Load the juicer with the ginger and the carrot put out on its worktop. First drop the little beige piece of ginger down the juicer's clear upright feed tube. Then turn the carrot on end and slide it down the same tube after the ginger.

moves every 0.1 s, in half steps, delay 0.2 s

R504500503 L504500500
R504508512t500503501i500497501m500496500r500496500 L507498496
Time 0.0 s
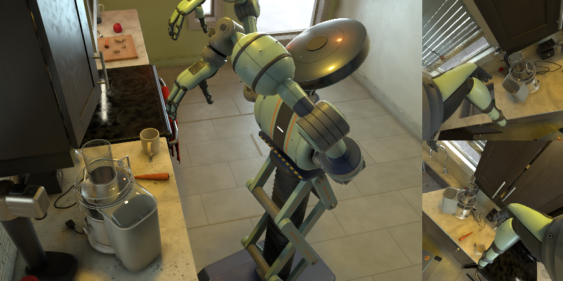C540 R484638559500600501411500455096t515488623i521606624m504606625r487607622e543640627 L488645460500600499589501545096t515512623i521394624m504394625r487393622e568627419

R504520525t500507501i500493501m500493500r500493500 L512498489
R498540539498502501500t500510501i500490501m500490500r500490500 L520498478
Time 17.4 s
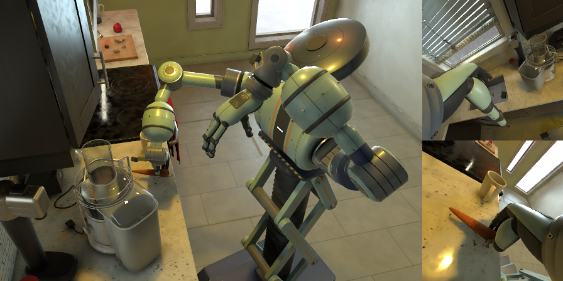C540 R451772531499600498507502600024t516526624i522565626m504565625r488565622e468684576 L512645425500600499589500545096t515512623i521394624m504394625r487393622e593638393

R516402474478534514500e509460509
R509408475473538517500
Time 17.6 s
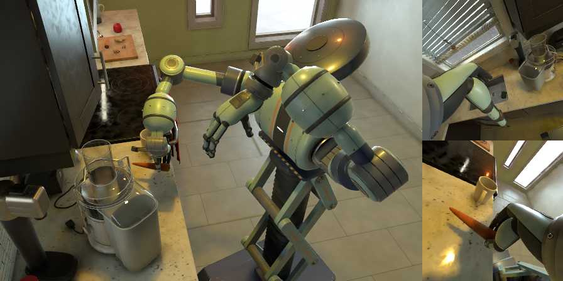C540 R453761528494600493516508598024t516526624i522565626m504565625r488565622e470680579 L512645425500600499589500545096t515512623i521394624m504394625r487393622e593638393

R503416476471540518500
R502424478469540518500t499524492
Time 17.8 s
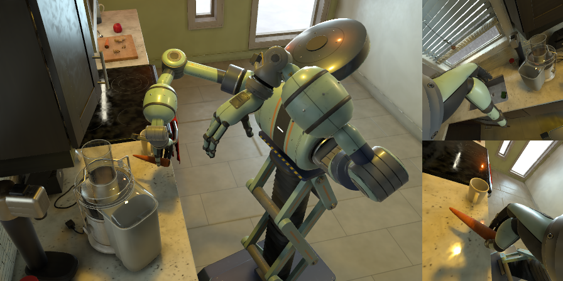C540 R453751524486598484529519594024t516526624i522565626m504565625r488565622e472675583 L512645425500600499589500545096t515512623i521394624m504394625r487393622e593638393

R500430478466538518500
R499428476465536519500
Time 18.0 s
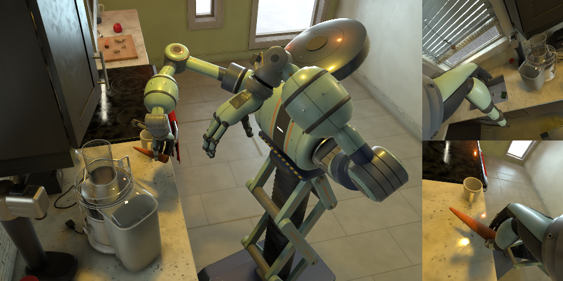C540 R453743521477594476541532586024t516526624i522565626m504565625r488565622e474672587 L512645425500600499589500545096t515512623i521394624m504394625r487393622e593638393

R496428475465534519500
R496428475464532517500
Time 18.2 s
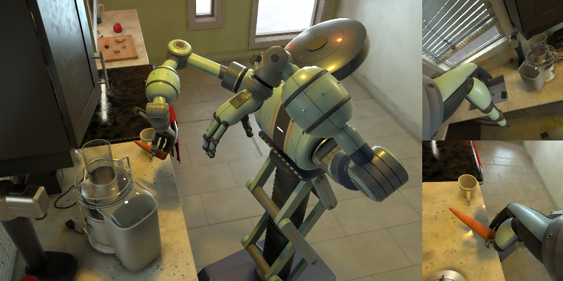C540 R452735518467589468549546574024t516526624i522565626m504565625r488565622e476671592 L512645425500600499589500545096t515512623i521394624m504394625r487393622e593638393

R495426473459530517500e513488520
R495428473459528517500e512486514
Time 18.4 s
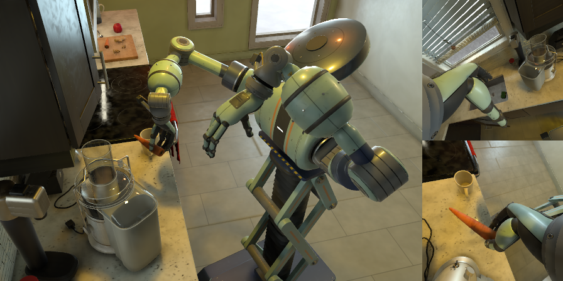C540 R451728515457581461554558561024t516526624i522565626m504565625r488565622e478670595 L512645425500600499589500545096t515512623i521394624m504394625r487393622e593638393

R493428474459528517500
R491426471456528516500
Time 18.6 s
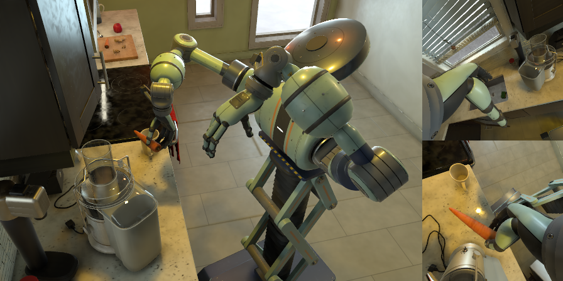C540 R449720512447572454556570545024t516526624i522565626m504565625r488565622e480668599 L512645425500600499589500545096t515512623i521394624m504394625r487393622e593638393

R489424470456526514500
R489426470455524512500
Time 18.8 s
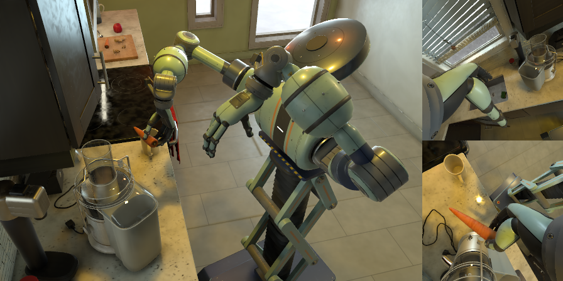C540 R448712508438561450555579527024t516526624i522565626m504565625r488565622e482667602 L512645425500600499589500545096t515512623i521394624m504394625r487393622e593638393

R489426470455522512500
R486424469452522512500
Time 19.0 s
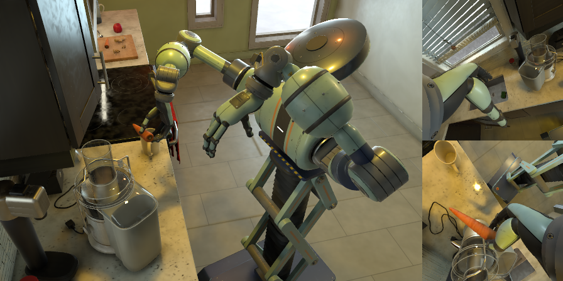C540 R446705505432552448554583513024t516526624i522565626m504565625r488565622e483668603 L512645425500600499589500545096t515512623i521394624m504394625r487393622e593638393

R486426469451522510500
R487426466450520508500e496496493
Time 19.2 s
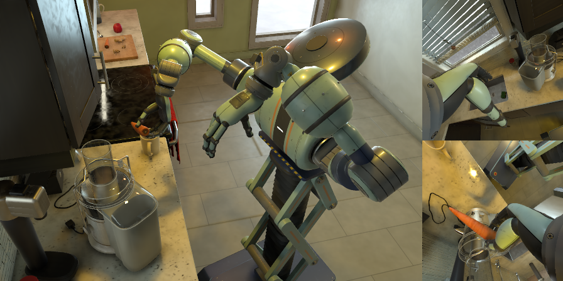C540 R444697502426540446550586494024t516526624i522565626m504565625r488565622e484668605 L512645425500600499589500545096t515512623i521394624m504394625r487393622e593638393

R484426465451520505500
R484426465452518503500
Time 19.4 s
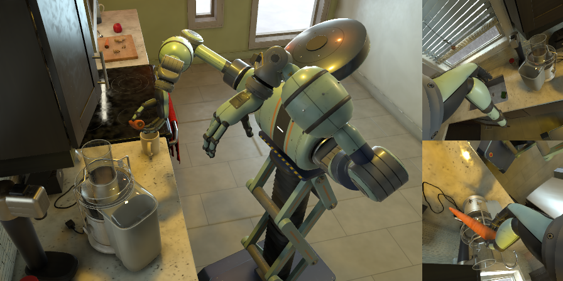C540 R442687497419524446545584470024t516526624i522565626m504565625r488565622e485668607 L512645425500600499589500545096t515512623i521394624m504394625r487393622e593638393

R484426465450518499500t498524492r500495498
R483426464449518497500
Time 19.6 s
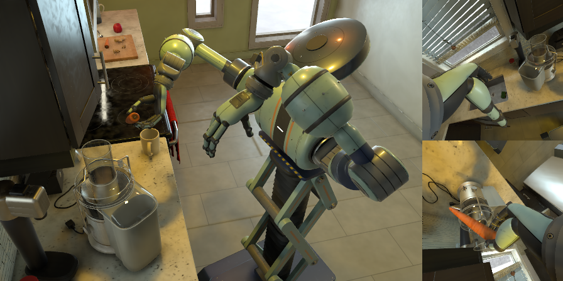C540 R439678493415514449542577452024t516526624i522565626m504565625r488565622e485667606 L512644425500600499589500545096t515512623i521394624m504394625r487393622e593638393

R482430462450518495500
R484428461451518492500e477492456
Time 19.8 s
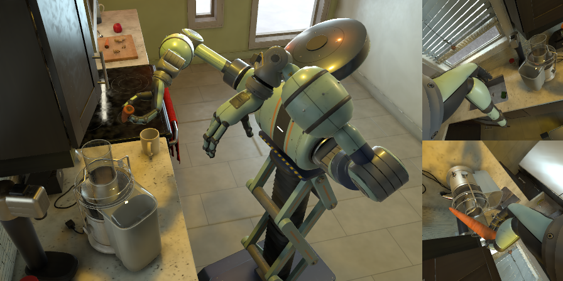C540 R438672491413508452539569439024t515526624i522565626m504565625r487565622e484667606 L512645425500600499589500545096t515512623i521394624m504394625r487393622e593638393

R479426457451518489500e474490446
R476424449451518489500e469490433
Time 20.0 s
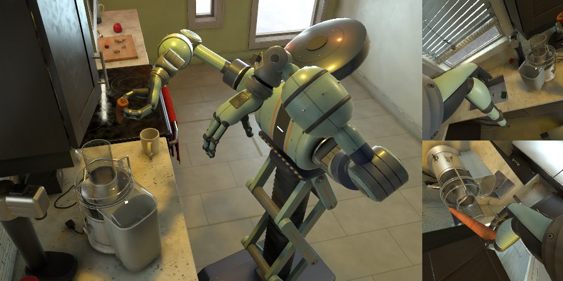C540 R435664486410501457536556425024t515526624i522565626m504565625r487565622e483667603 L512645425500600499589500545096t515512623i521394624m504394625r487393622e593638393

R468428438457516487500e464490415
R462436432466512486500e466490405
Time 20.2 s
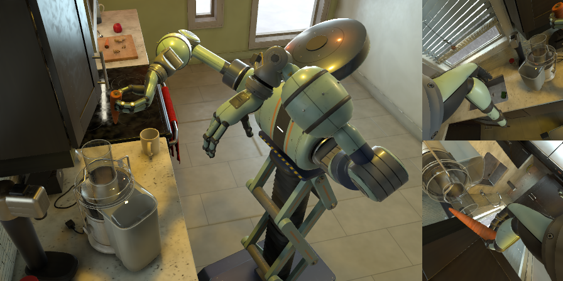C540 R432656482407498464533540414024t515526624i522565626m504565625r487565622e481665599 L512645425500600499589500545096t515512623i521394624m504394625r487393622e593638393

R461474435477508491500e469500410
R464510444487506496500
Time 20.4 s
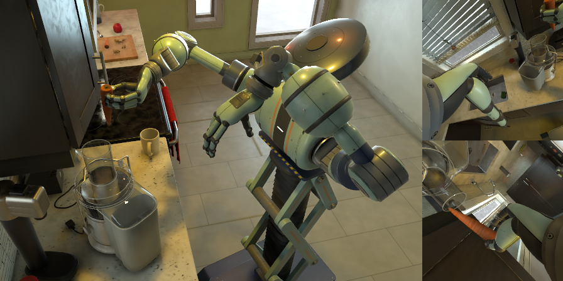C540 R427647473405499470529522407024t515526624i522565626m504565625r487565622e477663588 L512644425500600499589500545096t515512623i521394624m504394625r487393622e593638393

R477530465
R490530485497500499500
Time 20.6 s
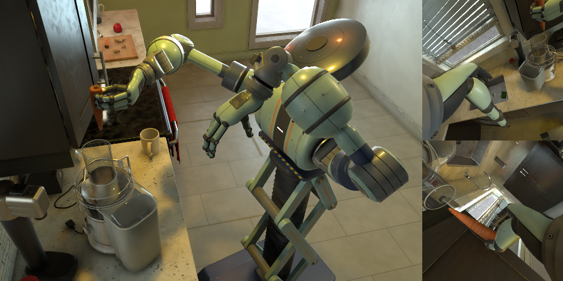C540 R422648466404499472527517405024t515526624i522565626m504565625r487565622e475663581 L512645425500600499589500545096t515512623i521394624m504394625r487393622e593638393

R498516496
R504504500498500501500
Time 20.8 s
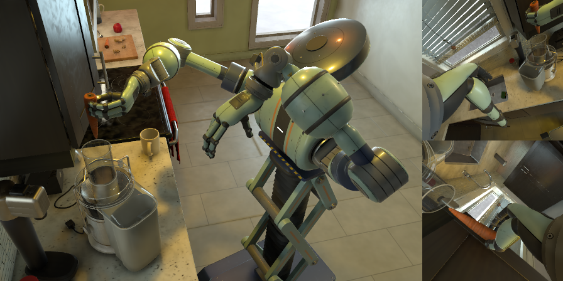C540 R421652464404499473527516405024t515526624i522565626m504565625r487565622e473666579 L512645425500600499589500545096t515512623i521394624m504394625r487393622e593638393

hold
hold
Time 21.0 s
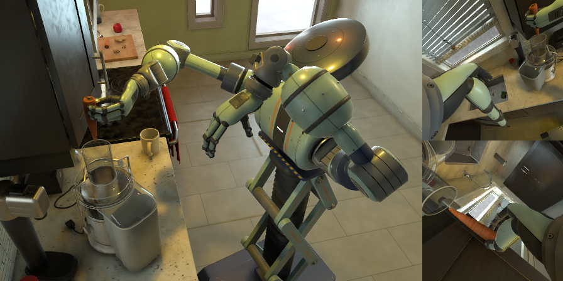C540 R420652464404499472527515405024t515526624i522565626m504565625r487565622e473666579 L512645425500600499589500545096t515512623i521394624m504394625r487393622e593638393

R504512503
R503528505
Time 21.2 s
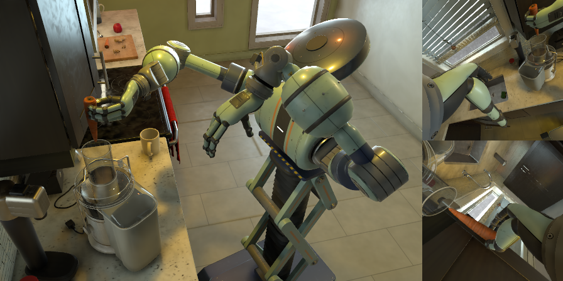C540 R421652464404499473527515405024t515526624i522565626m504565625r487565622e473667579 L512645425500600499589500545096t515512623i521394624m504394625r487393622e593638393

R501544506e489528492
R501554506e489532492
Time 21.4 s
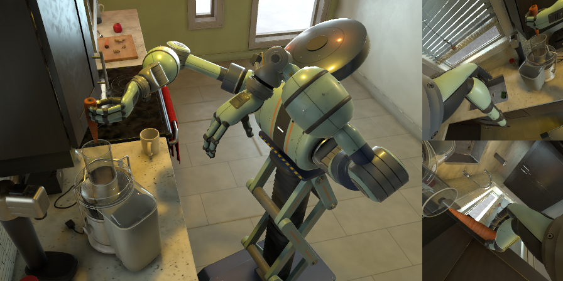C540 R421655464404499473527515405024t515526624i522565626m504565625r487565622e472669580 L512645425500600499589500545096t515512623i521394624m504394625r487393622e593638393

R501558506e486546491
R502562504e483566489
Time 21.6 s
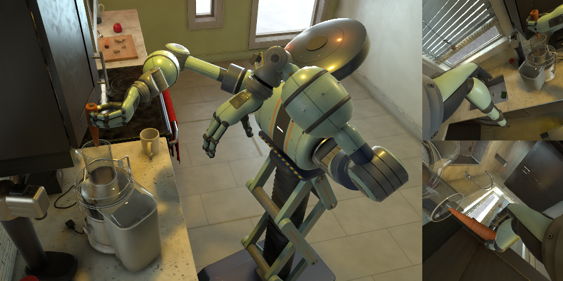C540 R420659464404499472527515405024t515526624i522565626m504565625r487565622e472670580 L512644425500600499589500545096t515512623i521394624m504394625r487393622e593638393

R499560503e483572484
R498558505e486572487
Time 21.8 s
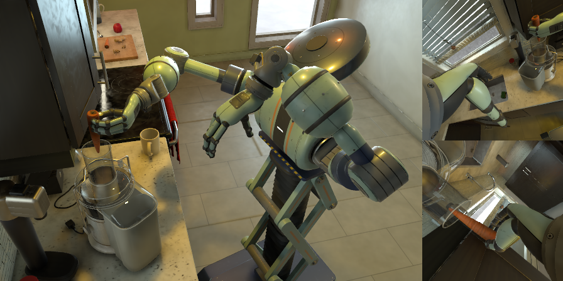C540 R420668465404499472527515405024t515526624i522565626m504565625r487565622e471677581 L512645425500600499589500545096t515512623i521394624m504394625r487393622e593638393

R498546505e490560485
R502532504501500502500e492544481
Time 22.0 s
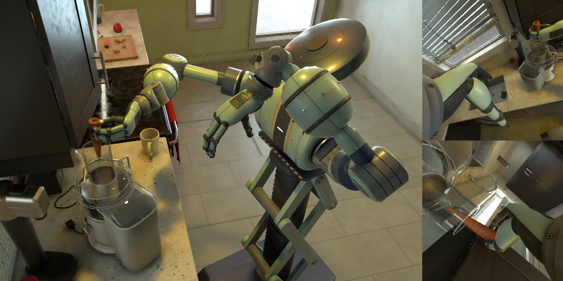C540 R420673465404499472527515405024t515526624i522565626m504565625r487565622e470681581 L512645425500600499589500545096t515512623i521394624m504394625r487393622e593638393

R504516503e494530485
hold
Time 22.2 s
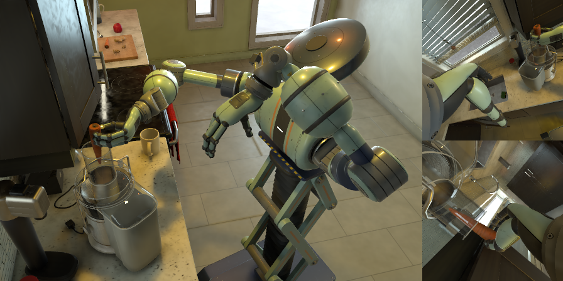C540 R419678465404499472527515405024t515526624i522565626m504565625r487565622e469689581 L512645425500600499589500545096t515512623i521394624m504394625r487393622e593638393

hold
hold
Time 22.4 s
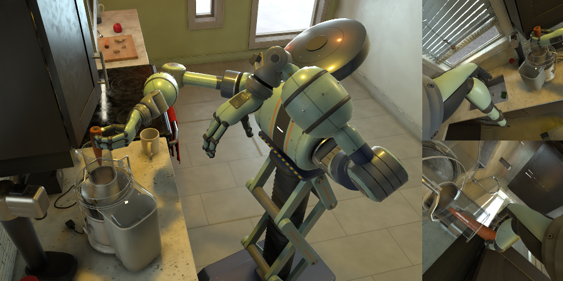C540 R419679465404498472527516405024t515526624i522565626m504565625r487565622e469691581 L512644425500600499589500545096t515512623i521394624m504394625r487393622e593638393

hold
hold
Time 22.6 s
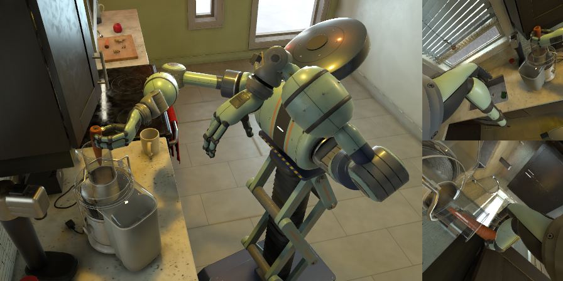C540 R419679465404498472527516405024t515526624i522565626m504565625r487565622e469691581 L512645425500600499589500545096t515512623i521394624m504394625r487393622e593638393

Rt499512497i499492498m500497499r500498499
Rt501500500i500499500m500499500r500499500
Rt500499500i500501500m500501500r500501500
hold
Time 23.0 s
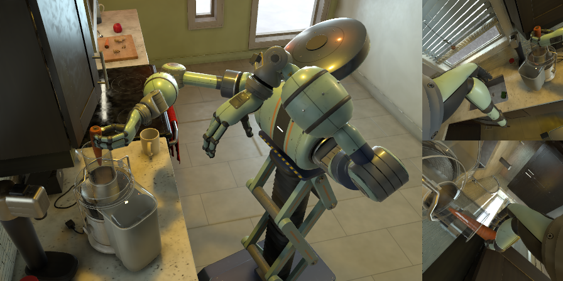C540 R419679465404498472527516405024t515526624i522565626m504565625r487565622e469691581 L512645425500600499589500545096t515512623i521394624m504394625r487393622e593638393

Rt499500500i500501500m500502500r500502500
Ri500501500r500502500
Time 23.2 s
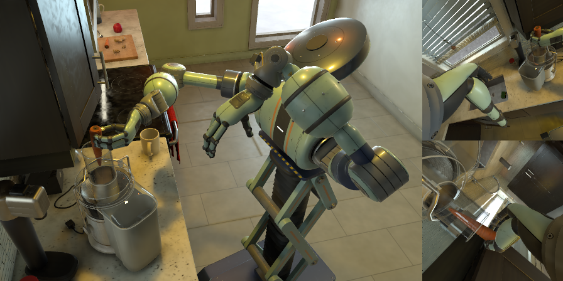C540 R419679465404498472527516405027t516524625i522566626m504566626r487565622e469691581 L512645425500600499589500545096t515512623i521394624m504394625r487393622e593638393

Rt499496500i500505500m500505500r500505500
Rt499494499i500509499m500506499r500508500
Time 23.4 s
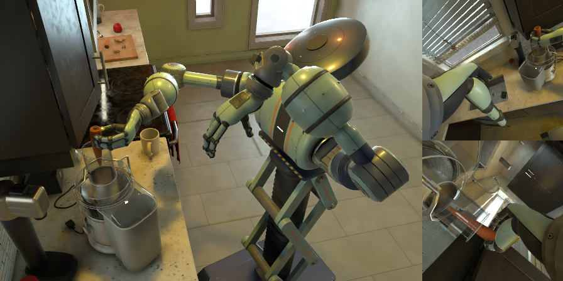C540 R419679465404498472527516405029t516524625i522567626m504567626r487567622e469691581 L512645425500600499589500545096t515512623i521394624m504394625r487393622e593638393

Rt500495499i499507499r500506500
Rt500499500i499503500m500503500
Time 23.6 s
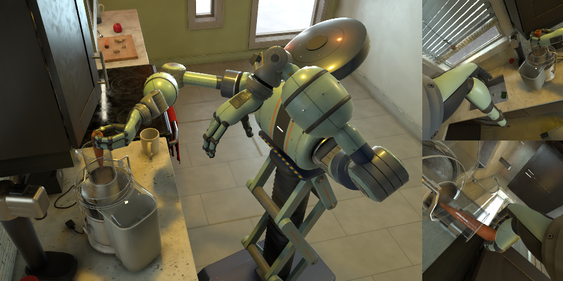C540 R419679465404498472527516405033t515522625i522570626m504570626r487570622e469691581 L512645425500600499589500545096t515512623i521394624m504394625r487393622e593638393

hold
Ri500499500
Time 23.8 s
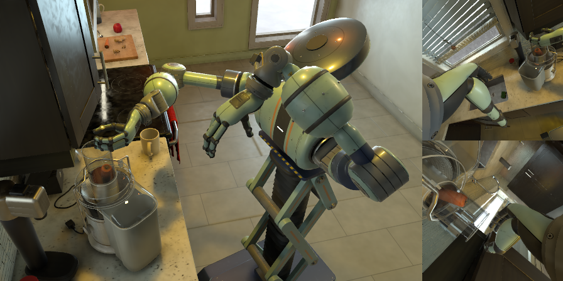C540 R419679465404498472527516405041t515518624i521575625m504573625r487574622e469691581 L512645425500600499589500545096t515512623i521394624m504394625r487393622e593638393

R510498502t500497500i500503500m500504500r500504500
R523494506499500498500
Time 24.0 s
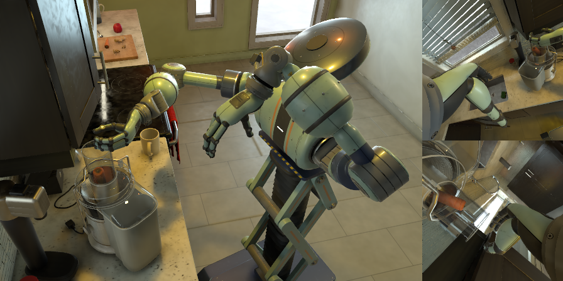C540 R419679465404498472527516405040t515519624i521575626m504574625r487574622e469691581 L512645425500600499589500545096t515512623i521394624m504394625r487393622e593638393

R541488510t500498500i500502500m500502500
R558484517t500496500i500504500m500504500r500504500e501494502
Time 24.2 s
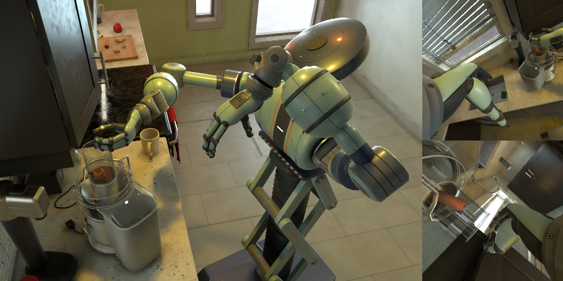C540 R420679466404499472527516405043t515518624i521576626m504576625r487576622e469691582 L512645425500600499589500545096t515512623i521394624m504394625r487393622e593638393

R569482520t500493500i500507500m500507500r500507500
R572480521t500492500i500508500m500508500r500507500
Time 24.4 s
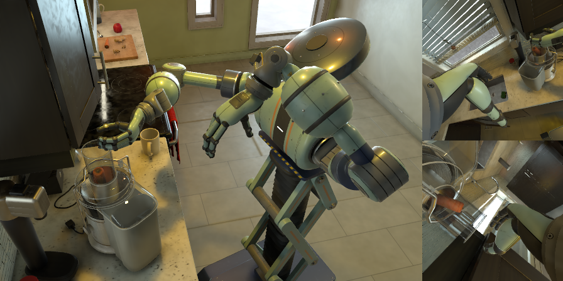C540 R425678467404499472527515405046t515516624i521577626m504577625r487578622e470690583 L512645425500600499589500545096t515512623i521394624m504394625r487393622e593638393

R560482516m500505500
R544488511
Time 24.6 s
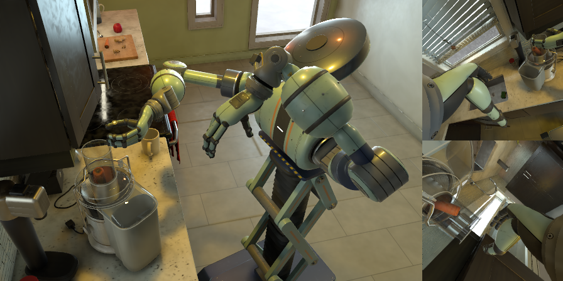C540 R432676469404499472527515405055t515512624i521582626m504582625r487583622e470689585 L512645425500600499589500545096t515512623i521394624m504394625r487393622e593638393

R524494508e499496494
R512496505
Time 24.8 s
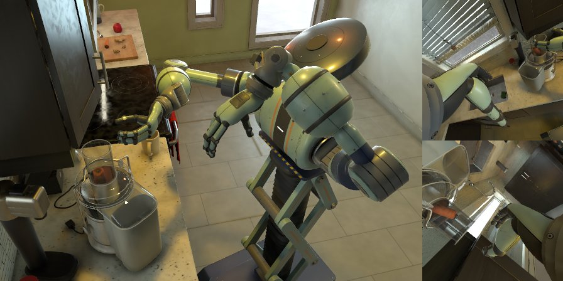C540 R437674470404499472527515405061t515509624i521585626m504585625r487585622e470689585 L512644425500600499589500545096t515512623i521394624m504394625r487393622e593638393

hold
hold
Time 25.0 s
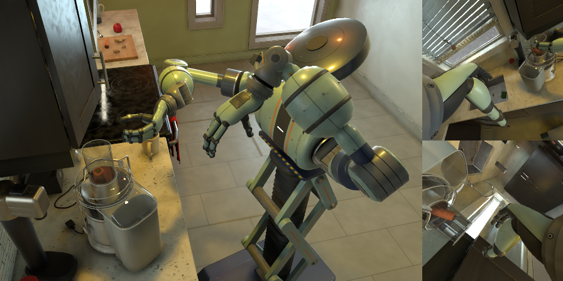C540 R440674471404499472527515405062t515508624i521585626m504585625r487585622e470687586 L512645425500600499589500545096t515512623i521394624m504394625r487393622e593639393

hold
hold
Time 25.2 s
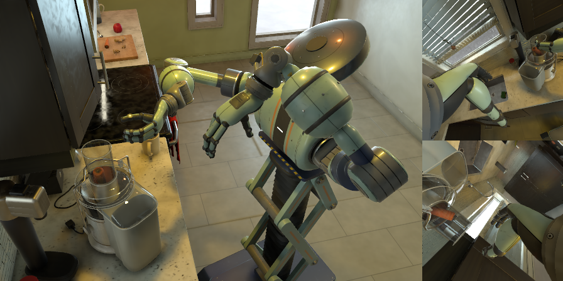C540 R440674471404499472527515405062t515508624i521585626m504585625r487585622e471687586 L512645425500600499589500545096t515512623i521394624m504394625r487393622e593638393

hold
hold
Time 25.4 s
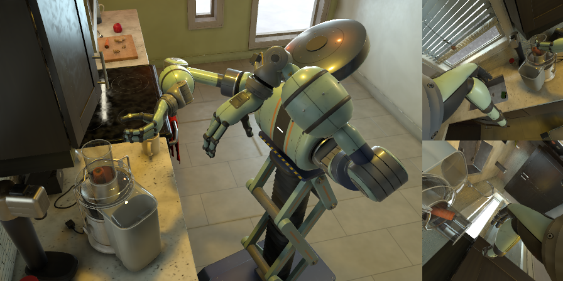C540 R440674471404499472527515405062t515508624i521585626m504585625r487585622e471687586 L512644425500600499589500545096t515512623i521394624m504394625r487393622e593638393

hold
hold
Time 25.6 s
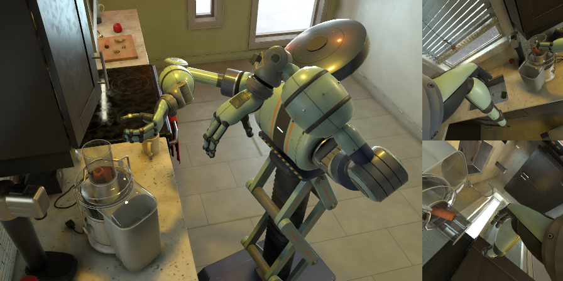C540 R440674471404499472527515405062t515508624i521585626m504585625r487585622e471687586 L512645425500600499589500545096t515512623i521394624m504394625r487393622e593638393

hold
hold
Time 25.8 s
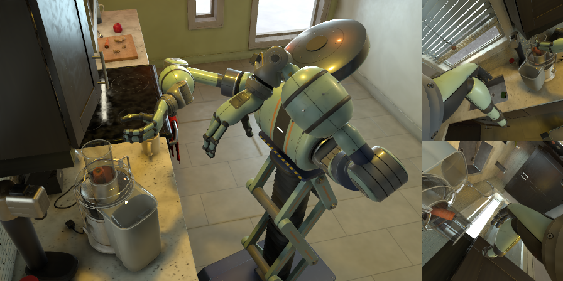C540 R440674471404499472527515405062t515508624i521585626m504585625r487585622e471687586 L512645425500600499589500545096t515512623i521394624m504394625r487393622e593638393

hold
hold
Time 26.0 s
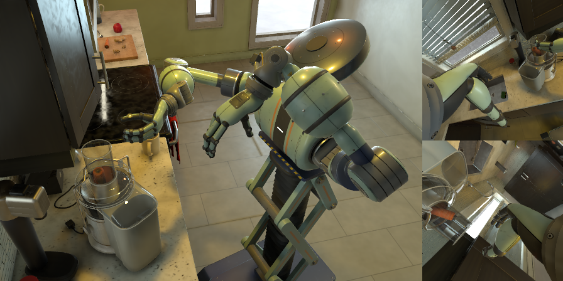C540 R440674471404499472527515405062t515508624i521585626m504585625r487585622e471687586 L512645425500600499589500545096t515512623i521394624m504394625r487393622e593638393

done
